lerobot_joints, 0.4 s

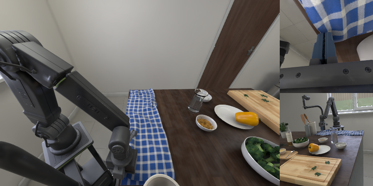R joints 57 13 128 -11 39 98, 125 -318 39, -10 -8 -99, 56 -83 1, 2. Camera 83 -440 492, 59 55 -59, 69 -73 0
{"j1.pos": 56.5, "j2.pos": 13.4, "j3.pos": 127.5, "j4.pos": -11.5, "j5.pos": 39.2, "j6.pos": 98.1, "grip.pos": 2}

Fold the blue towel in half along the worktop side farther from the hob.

{"j1.pos": 56.7, "j2.pos": 13.6, "j3.pos": 132.0, "j4.pos": -21.8, "j5.pos": 33.7, "j6.pos": 96.4, "grip.pos": 0}
